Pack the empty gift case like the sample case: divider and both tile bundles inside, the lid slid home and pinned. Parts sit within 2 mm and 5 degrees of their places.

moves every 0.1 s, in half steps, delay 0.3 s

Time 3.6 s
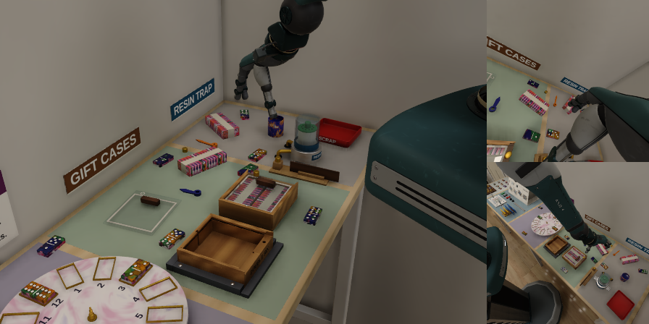C530 R507608497500600500444500583092t515488623i519606624m504585622e550479440

Rm500499492
hold
Rm500500499
hold
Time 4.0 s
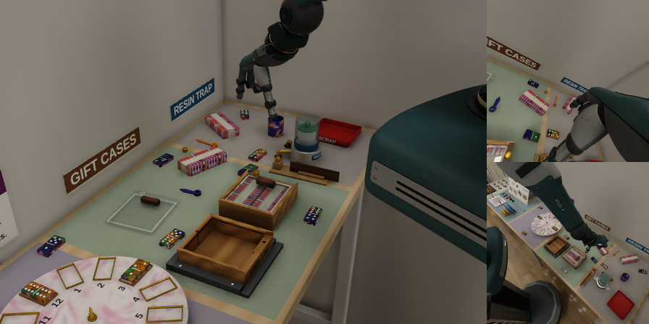C530 R507608497500600500444500583072t515488623i515605624m506544576e550479440

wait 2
R521502497499518513500t500507502i500488502
R543506493497538525500t500512502i500483502
R552506493497544531500t500511501i500485501
R552508493499544532500t500511500i500489500
R550508492498542534500t500509500i500489500
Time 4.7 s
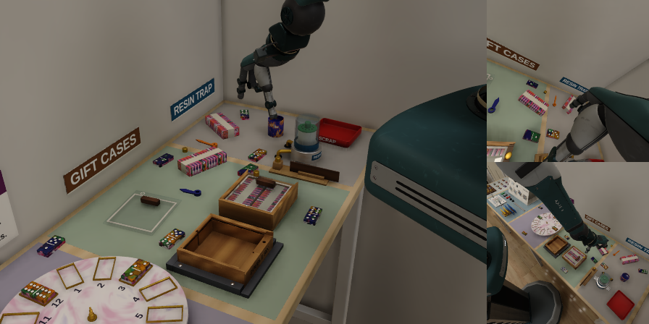C530 R509608496493600500452497588065t515491624i515598625m506544574e552478440

R551508490498542534500t500510500i500489500
R552510491498540534500t500510500i500489500
R552510491498540534500t500509500i500488500
R552512491499540537500t500509500i500487500
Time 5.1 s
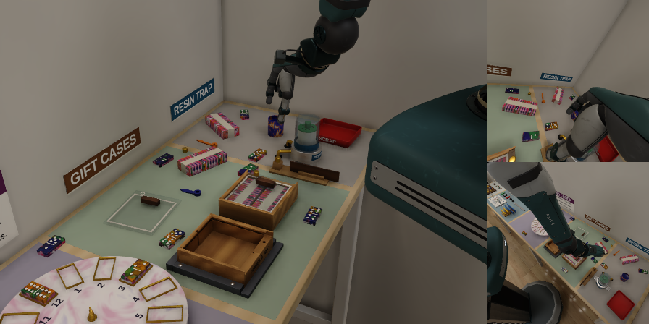C530 R519610495469595504484491598043t515505625i515581626m506544574e556479444

R552516491499538537500t500509500i500494500
R551528490499536537500t500510500i500494500
R546540490500534535500t500512500
R536550494501526527500t500504499i500494499
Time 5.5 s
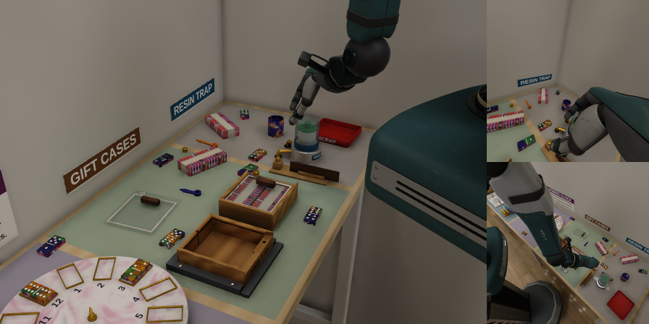C530 R528611493450585514513492599026t515515625i515569626m506544574e558483448

R523556497502516516500t501515496i502484495m500500498
R512556499501508507500t500505499i500496499m500499500
R504556500t501512497i502492497m500500498
R502556501500500500500t499497501i498509502m500500501
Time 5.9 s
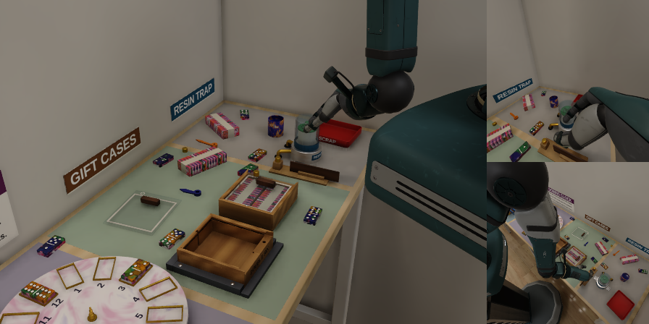C530 R537620492434570528539499592011t515527624i516561625m506544574e559501461

R500550500
R501530498
Rt500498501
R502500501
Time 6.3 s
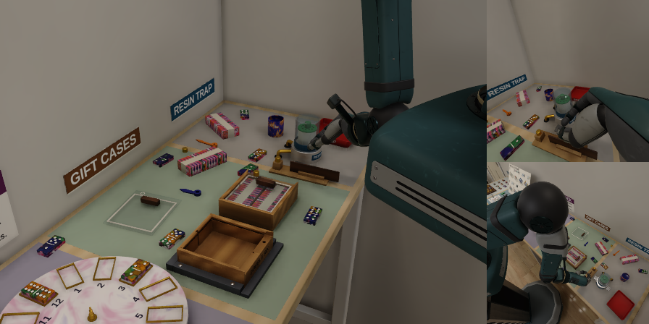C530 R538632492433568530541500591001t516535623i516557624m506544573e557514466

Ri500501500
R500500500
hold
R500512500
